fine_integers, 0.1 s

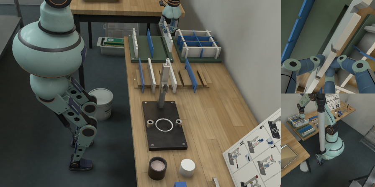R 504 75 903, 0 8 -100, 100 -3 0, 4, tips 0 -14 146, 7 5 143, -3 5 145. Base. Camera 155 -1203 1556, 14 76 -64, 99 -12 7
50390,7500,90273,-22142,-21430,-856,359,0,-1442,14598,692,540,14292,-300,540,14475,0,0,0

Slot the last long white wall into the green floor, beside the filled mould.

50174,8060,87589,-22032,-21321,-1080,2321,0,1198,12942,-1695,-1015,12286,2287,-1382,11866,0,-15,0
